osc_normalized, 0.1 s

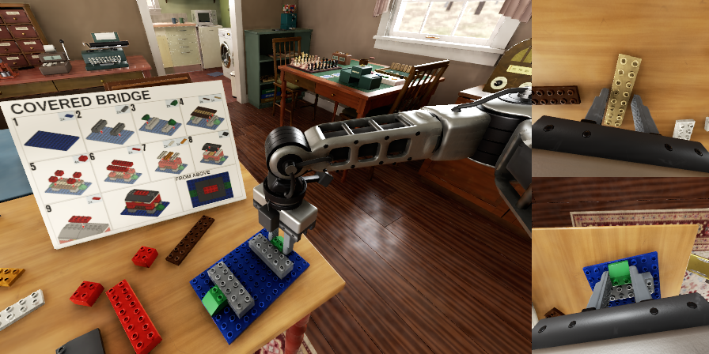R 373 -127 31, 0 0 -100, -90 -44 0, 30. L 369 563 19, 0 0 -100, 4 -100 0, 38. Base. Camera 123 -24 406, 76 -22 -62, -28 -96 0

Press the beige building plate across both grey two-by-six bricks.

[-0.002, -0.006, 0.000, 0.000, 0.000, 0.000, 0.99, -0.002, 0.001, 0.001, 0.000, 0.000, 0.000, 0.30, 0.000, 0.000, 0.000]
